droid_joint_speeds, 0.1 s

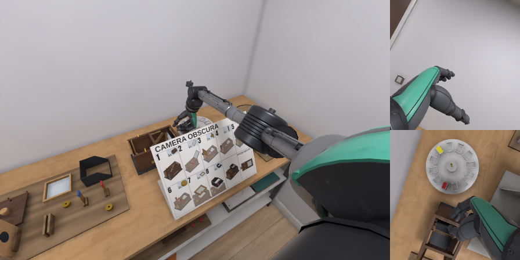R joints 60 25 -46 34 63 -70 101, 653 -273 148, 30 73 -61, -3 -64 -77, 15, tips 15 32 124, 24 62 125, 6 62 125, -10 40 65, -22 39 59. L joints 21 44 54 115 82 -73 47, 381 460 681, 69 -71 -15, -69 -58 -44, 96, tips 15 12 123, 21 -106 124, 4 -106 125, -13 -107 122, -28 -104 102. Torso joints 419. Base. Head -30 41. Camera 76 -42 666, 65 -37 -66, -50 -87 0

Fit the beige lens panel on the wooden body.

[0.00, 0.16, 0.05, 0.17, 0.03, -0.14, -0.01, 0.72, 0.000, 0.000, 0.000, 0.000, 0.000, 0.000, 0.000, 0.000, 0.000, 0.000, 0.000, 0.000, 0.000, 0.000, 0.000, 0.00, 0.00, 0.00, 0.00, 0.00, 0.00, 0.00, 0.00, 0.000, 0.000, 0.000, 0.000, 0.000, 0.000, 0.000, 0.000, 0.000, 0.000, 0.000, 0.000, 0.000, 0.000, 0.000, 0.000, 0.000, 0.000, 0.00, 0.00, 0.00]
